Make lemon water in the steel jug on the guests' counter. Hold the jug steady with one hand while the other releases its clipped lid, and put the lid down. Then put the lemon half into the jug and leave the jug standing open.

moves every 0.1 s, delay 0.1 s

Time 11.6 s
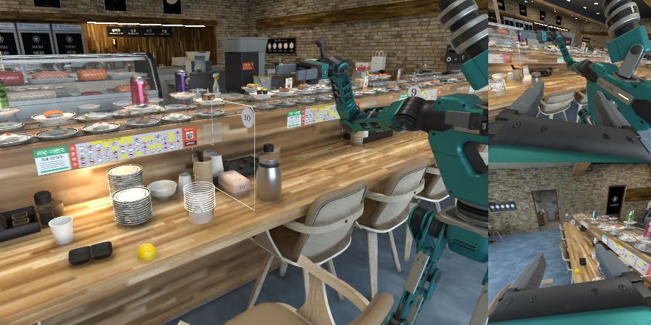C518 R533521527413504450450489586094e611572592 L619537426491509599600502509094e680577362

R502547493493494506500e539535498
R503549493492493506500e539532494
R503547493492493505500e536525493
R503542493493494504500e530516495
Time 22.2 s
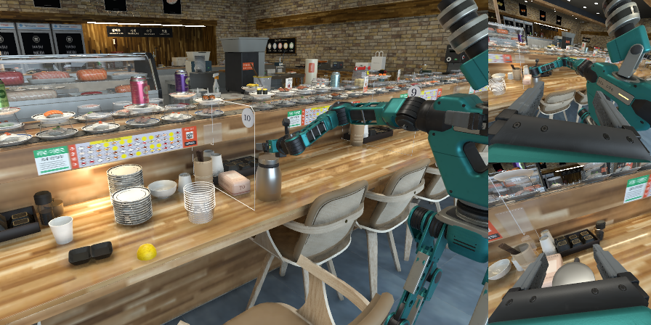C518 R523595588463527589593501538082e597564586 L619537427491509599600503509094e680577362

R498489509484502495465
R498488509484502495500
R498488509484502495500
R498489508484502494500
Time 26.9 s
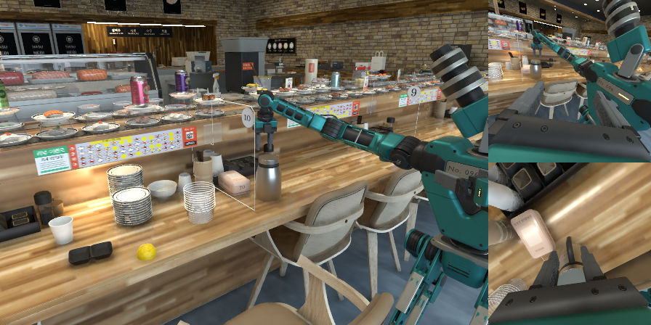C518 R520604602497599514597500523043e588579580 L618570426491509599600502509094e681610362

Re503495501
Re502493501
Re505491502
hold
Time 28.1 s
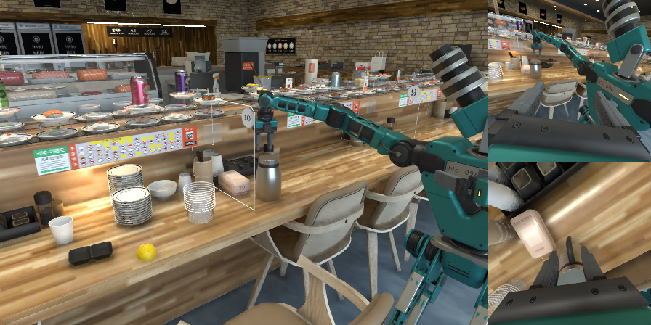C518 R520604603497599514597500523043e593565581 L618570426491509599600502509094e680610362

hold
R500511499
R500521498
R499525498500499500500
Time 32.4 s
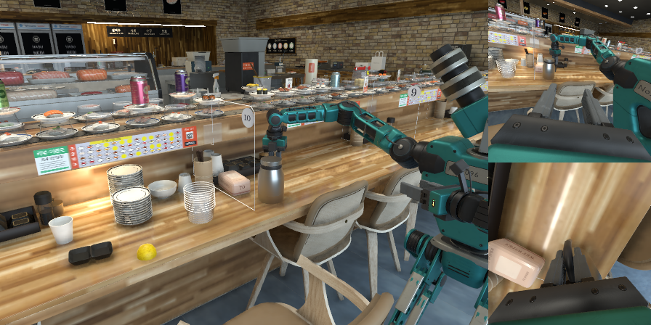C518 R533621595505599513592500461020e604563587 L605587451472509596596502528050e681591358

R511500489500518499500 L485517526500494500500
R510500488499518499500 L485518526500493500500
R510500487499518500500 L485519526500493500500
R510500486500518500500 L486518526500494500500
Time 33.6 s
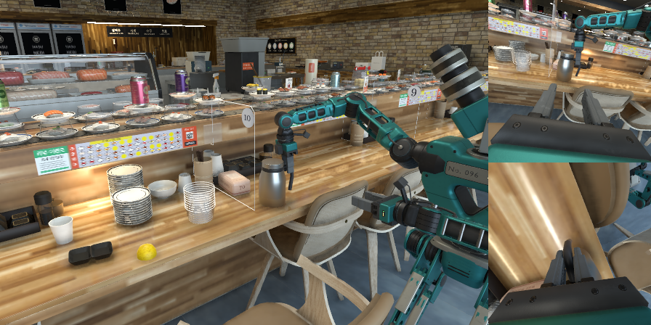C518 R545621576513599505532501405019e610555586 L585611486446509584584501554050e650595377

R505501480500517500500 L484516525500495499500e480511526
R503501480500518500500 L484514524500496500500e482510526
R502501480499518500500 L484513523500497500500e485509524
R502501480499518500500 L484512522500498500500e486509525
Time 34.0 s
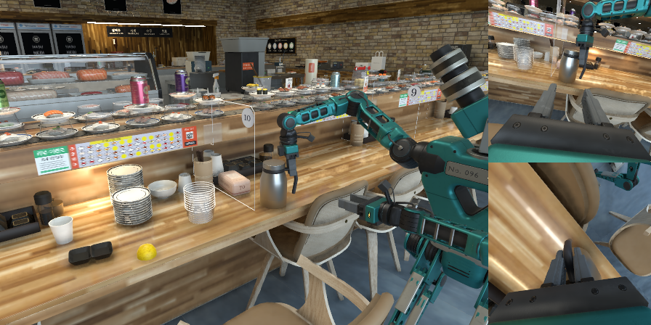C518 R548621567514599501505501400019e610553585 L578618498440509580580500560050e642601388

R501501480500518499500 L484510522500498500500
R500501480500517499500 L483508521
R500501480499517500500 L483508521
R500501480499518500500 L483508521
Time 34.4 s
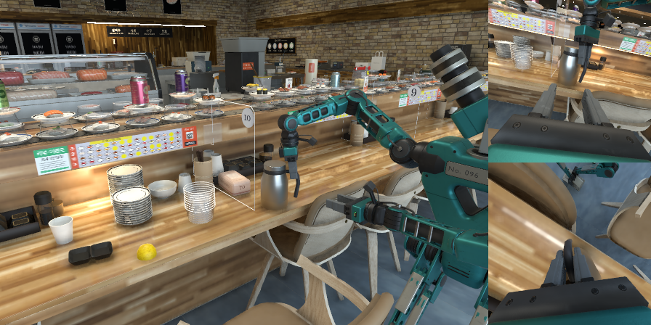C518 R548621559514599497477501403019e608552584 L571622508438509578578500562050e636605399

R499501480500518500500 L484508521
R499501480500518500500 L484507520
R500501480500517500500 L486505517
R500501480500517500500e496493494 L488503514
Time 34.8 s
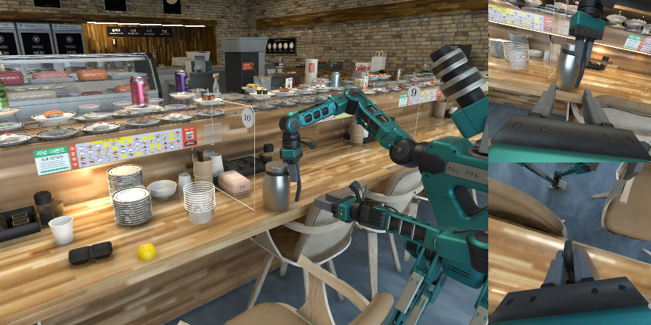C518 R548621550512599493451500413019e607551582 L564626517438509578578500562050e633609411

R499501480499518500500 L490502511
R498501481499517500500 L491502510
R498502484499514500500 L492502510
R498502488500512500500 L492501510
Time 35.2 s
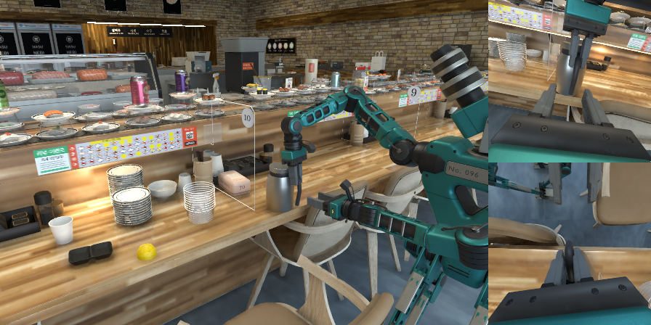C518 R547621541510599490429500429019e605548580 L559627523438509578578500562050e632611418

R499502493500507500500 L495501506
L498501502
R500502499
hold
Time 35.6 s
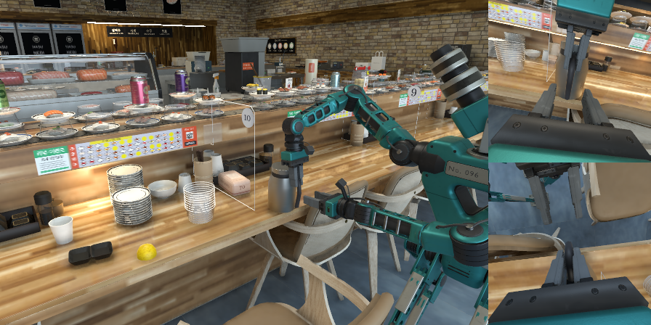C518 R547621538508599489421500438017e604547579 L557627526438509578578500562050e632612422

hold
R502502497
R505501494
R507500491
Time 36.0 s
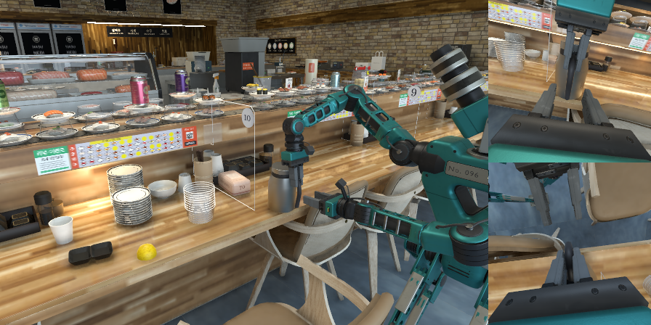C518 R547621537508599489421500438016e604547579 L557627526438509578578500562050e632612422

R508499489
R509499489
R508498489
R508498489
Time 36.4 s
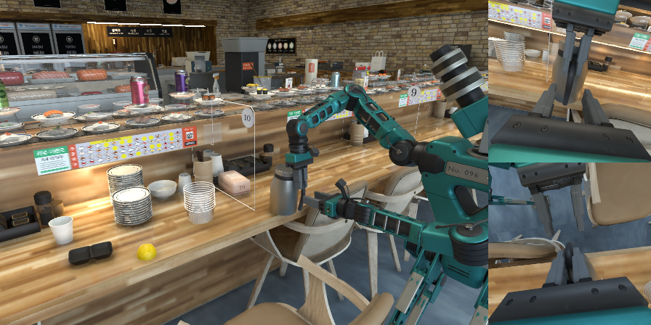C518 R551621533509599489422500438016e605546578 L557627526438509578578500562050e632612422

R508498489
R508497490
R507497491e502494496
R504497494
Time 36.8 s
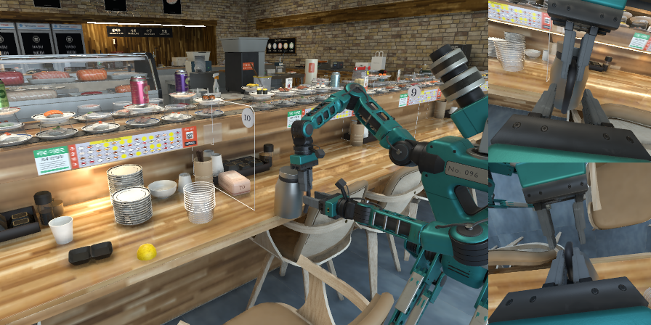C518 R555621528509599489422500438016e605545578 L557627526438509578578500562050e632612422

hold
hold
L500500500500500500460
L500500500500500500460
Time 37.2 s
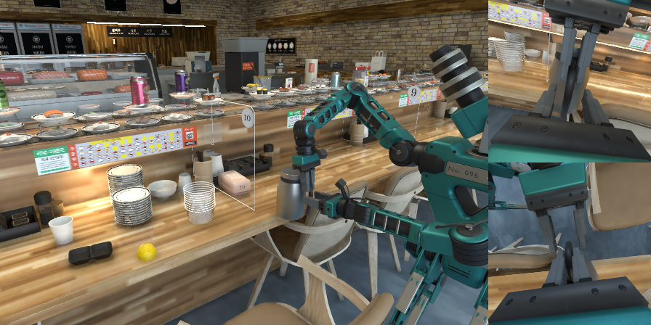C518 R556621526509599489422500438016e605544577 L557627526438509578578500562050e631612422

L501500500500500500460
L501500500500500500462
hold
hold
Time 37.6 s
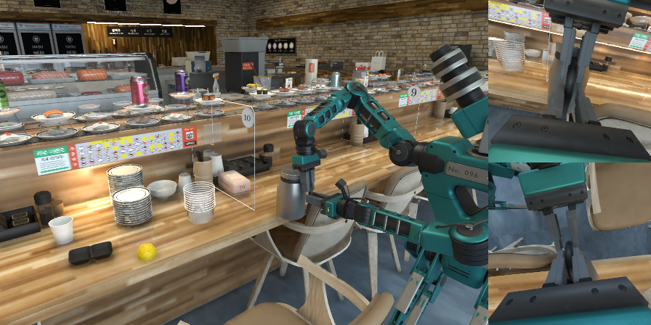C518 R556621526509599489422500438016e605544577 L557627526438509578578500562020e631612422

hold
hold
hold
hold
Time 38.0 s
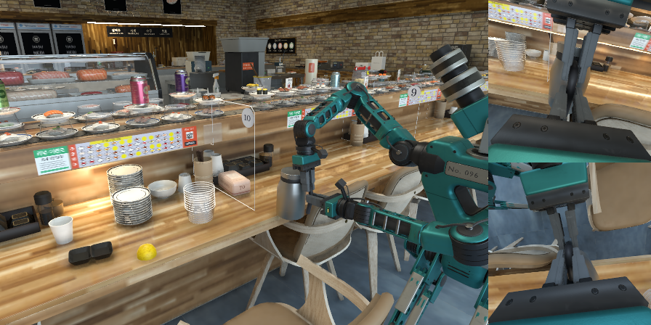C518 R556621526509599489422500437016e605544577 L556627525438509578578500563016e631611422

R500500500500500500529
hold
hold
hold
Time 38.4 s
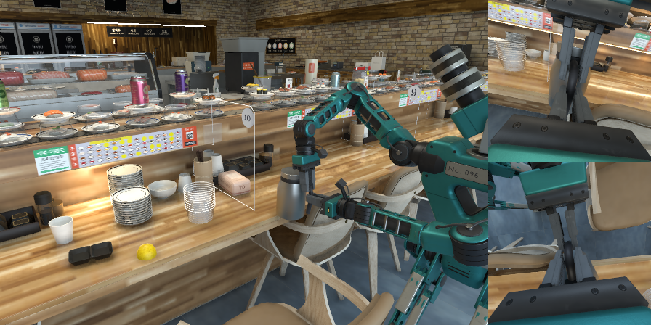C518 R555621526509599489422500437027e605544577 L557627525437509578578500563016e632612422

hold
hold
hold
hold
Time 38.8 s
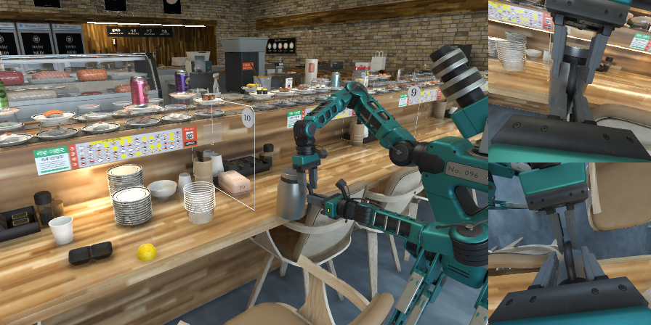C518 R556621526509599489422500437045e605544577 L557627525437509578578500563016e632612422

hold
hold
R500496500
R500484500
R499473500500500501500
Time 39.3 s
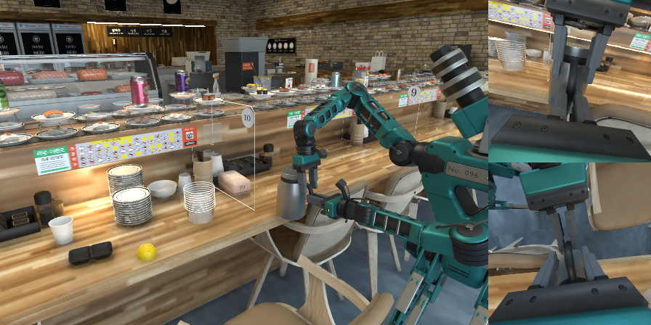C518 R556620526509599489422500437045e605544577 L557627525438509578578500563016e631612422

R499469501501499502500
R497470504502496503500
R494476508504492506500
R491483511505490510500
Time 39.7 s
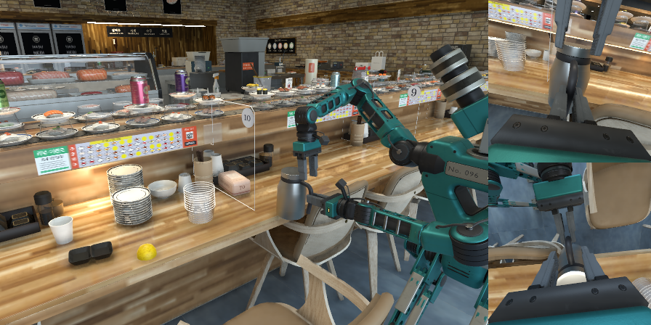C518 R555608527506599491424499435045e609541577 L557627525438509578578500563016e631612422

R490489512506488511500
R490494512506487511500e510496502
R490495512506487511500
R489494512506488511500
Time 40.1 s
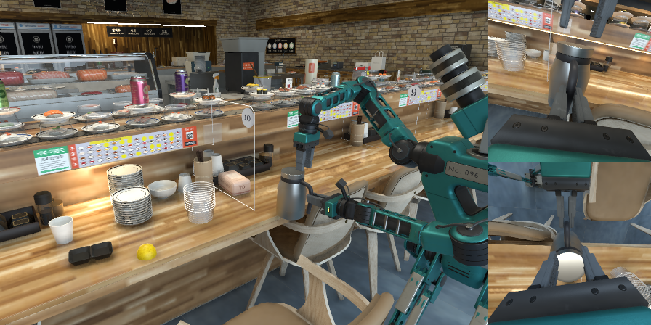C518 R551602532491600499437494423045e614539577 L557627526438509578578500563016e631611422

R489494512506488511500
R490494512506488512500
R490494512506488512500
R490494511506488511500
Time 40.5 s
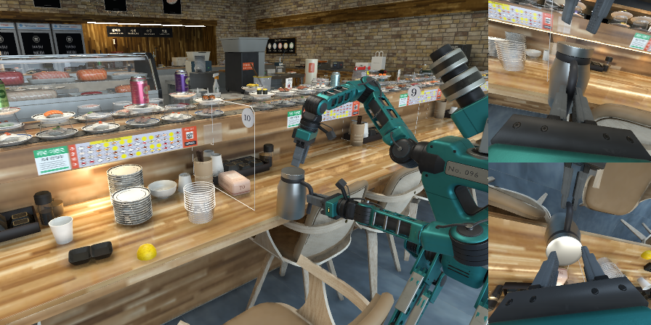C518 R546599538474596505454492411045e619539580 L557627526438509578578500563016e632612422

R491494509505489509500
R493495507507484507500
R496498504514469502500
R499500501520457498500
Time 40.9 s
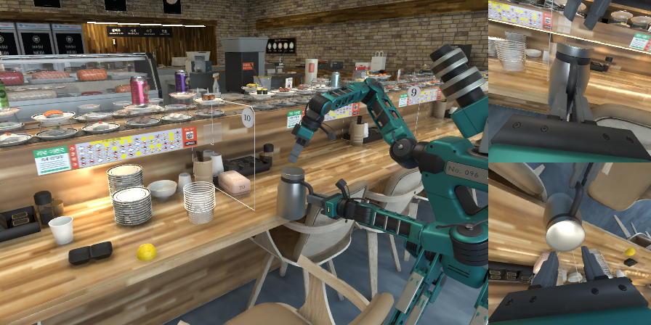C518 R542597542459591507475496403045e623542583 L557627526438509578578500563016e632611422

R500500500522453497500e496509505
R500500500522451497500
R500500500523451496500
R500500500523452496500
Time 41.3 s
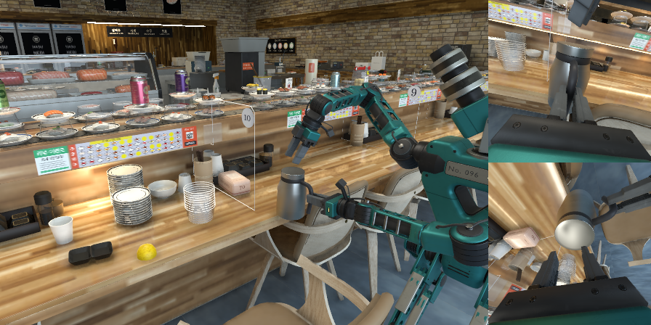C518 R542597542458591506543526414045e622547586 L557627526438509578578500563016e632612422

R500500500522452497500
R500500501522452497500e498507503
R500500500523452497500
R500500500523452496540
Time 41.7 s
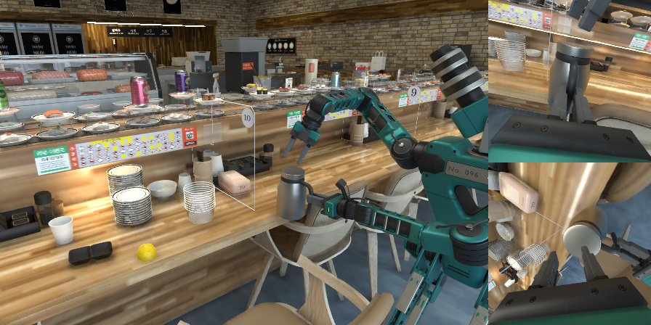C518 R542597542458591507588542477045e620551588 L557627526438509578578500563016e632611422

R500500500522452496540
R500500500522451497540
R500500500522451497540
R500500500523452496538
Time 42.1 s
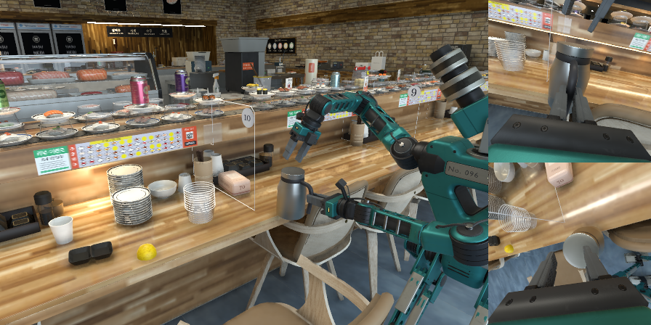C518 R542597542458591507577531556056e618554589 L557627526438509578578500562016e631611422

R500500500523452497500e498503501
R500500500519459498500
R500500500510478498500
hold
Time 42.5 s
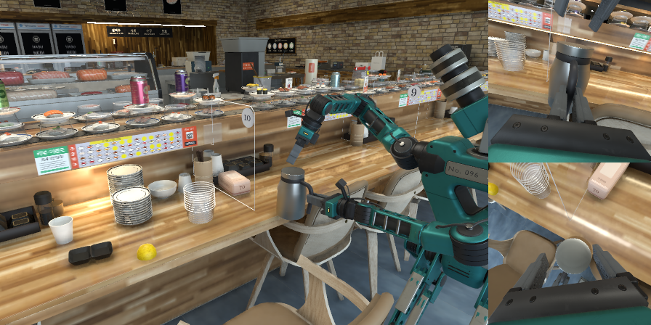C518 R542597542458590507522502598085e617556590 L557627526438509578578500562016e632612422

R500500500500500500500
hold
hold
hold
R501511500501500501500
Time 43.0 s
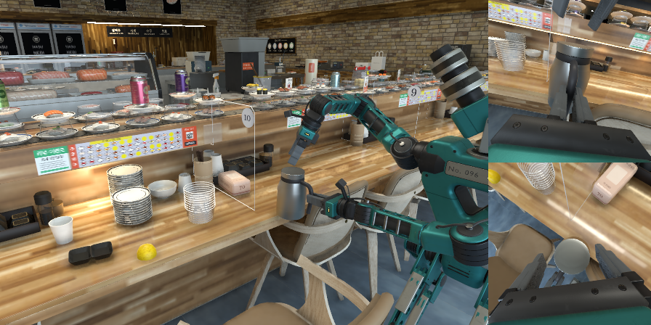C518 R542597542458591507516500599094e616556590 L557627526438509578578500562016e632611422

R502521499502500502500
R502522499
R501520500501500501500
R500518501
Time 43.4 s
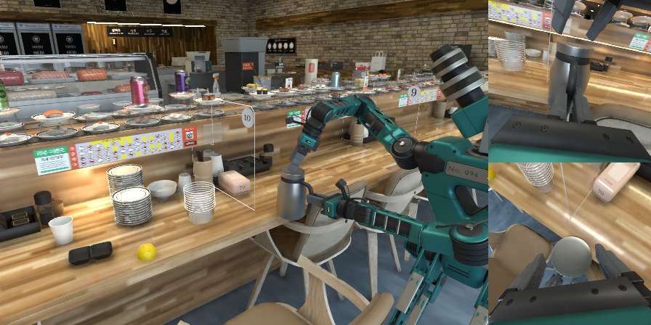C518 R542604542457590509516498599094e617557590 L557627526438509578578500562016e632611422

R500515500
R500510500
R500506500
hold
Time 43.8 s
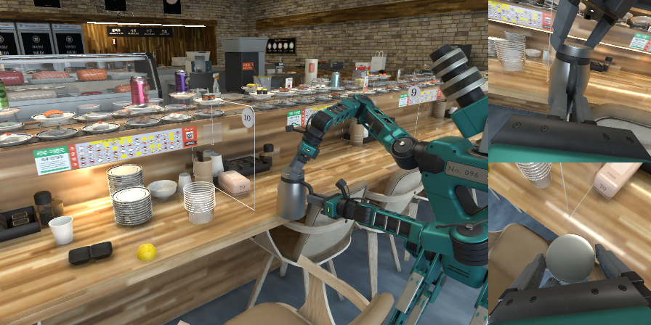C518 R542610542456589509516498599094e617557590 L557627526438509578578500562016e632611422

hold
R500500500500500500460
R500500500500500500460
R500500500500500500460
R501500500500500500460
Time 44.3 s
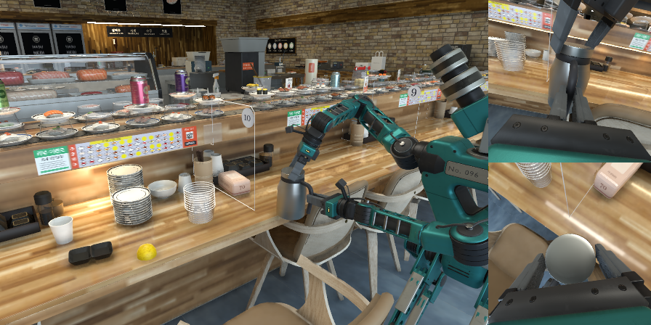C518 R542611542456589509516498599093e617557590 L557627526438509578578500562016e632611422

R500500500500500500490
R500500500500500500490
R500499500500500500490
R501495500
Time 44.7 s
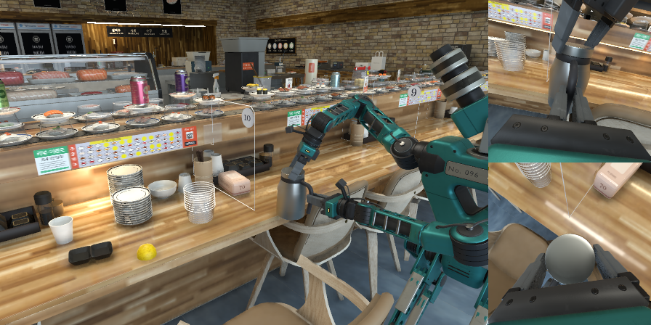C518 R542611542456589509516498599087e617557590 L557627526438509578578500562016e632612422

R501491499
R501488499
R500488500499500499500
R500485500498500498500
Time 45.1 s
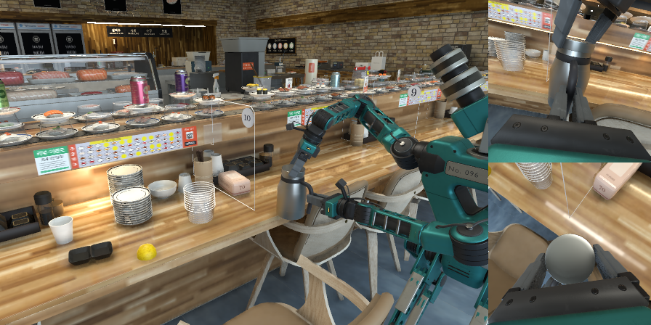C518 R543608542456589510517497599087e617557590 L557627526438509578578500562016e632611422

R500484499498500498500
R501490499498500499500
hold
hold
